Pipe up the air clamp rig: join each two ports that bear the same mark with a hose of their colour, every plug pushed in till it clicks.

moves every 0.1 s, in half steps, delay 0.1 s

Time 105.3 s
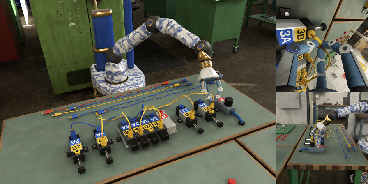C532 R580649468510573432507432427009t500483646i510503645m490503644e520589570

R500508500
hold
hold
hold
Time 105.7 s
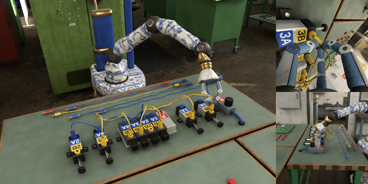C532 R580651468510573432507432427009t500483646i509503645m490503644e520589570

R500510500
R500518502
R500524502
R500528502
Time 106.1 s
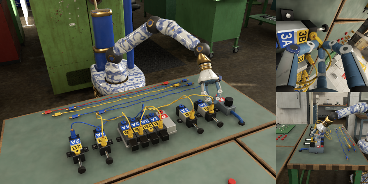C532 R580652468510573432507432427010t500483646i509505645m491505645e520590570

R499528504i491496496
R501532504i491494495m509495495
R501538504i491494495m509494495
R501542502
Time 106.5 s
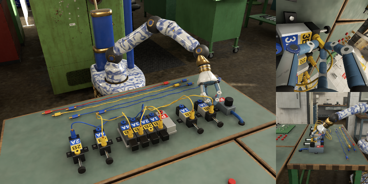C532 R580655469510572432506431428013t500483646i509509646m491509645e521590571

R500534502
R500530498
R501518494
R500508492
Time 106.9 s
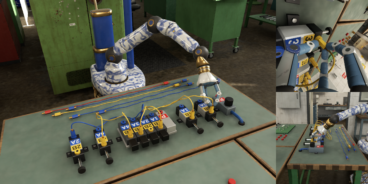C532 R580656470510572431506430429018t500483646i510514646m491514645e522590572

R501500488
R501492488
R500490492i490495495
R501492496i491499496m508498496
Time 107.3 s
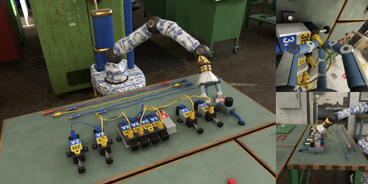C532 R580654468510573432507431428010t500483646i510505645m491505644e521590570

R500494498i492499496m507499497
Ri492498497m507499497
Ri493498497m507499497
Ri493497497m507499497
Rt500499501i507507502m493508503
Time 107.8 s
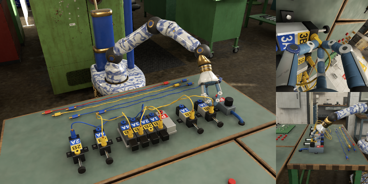C532 R580654468510573432507432427009t500483646i510502645m490502644e521590569

Rt500498500i509510502m491510503
R500496502i509511502m491510503
R499496506i504504500m495504501
R498492510i500499500m500499500
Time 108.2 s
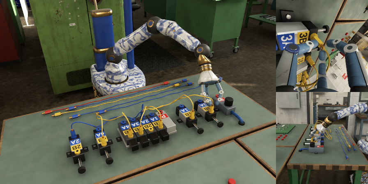C532 R580653468510573432507432427025t500481646i518512647m483511647e521590570

R496484516
R497476520
R496470526502502499500i499499500
R495470530507506496500
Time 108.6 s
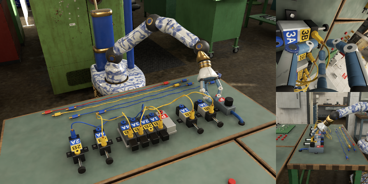C532 R580649471510573432507432427023t500481646i517510647m483510647e519588572

R500476529516512491500
R502486527526518485500
R503494531533522483500
R503496542536522480500
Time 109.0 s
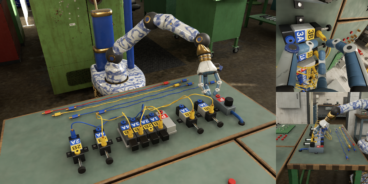C532 R580645478510581442493442418022t500481646i517509647m483510647e517584572

R505498550536524479500
R507500559537524480500
R509506566537524480500
R508508570536524480500
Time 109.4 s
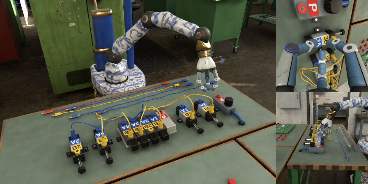C532 R581645490514592463472468410022t500481646i517509647m483510647e514582569

R510510574536524480500
R511512576537524480500
R511514578538522480500
R511516578536522480500
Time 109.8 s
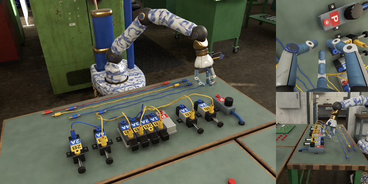C532 R584647507523596484453497412022t500481646i517509647m483510647e510578571

R511518578536524480500
R511520576537524480500
R510520572537524480500
R510520570536524480500
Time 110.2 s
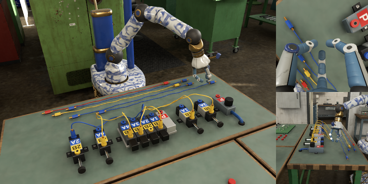C532 R586651524536593504440527425022t500481646i517509647m483510647e504574573

R510522564536524480500
R509522558536524480500
R509522549536522480500
R508520543536522480500
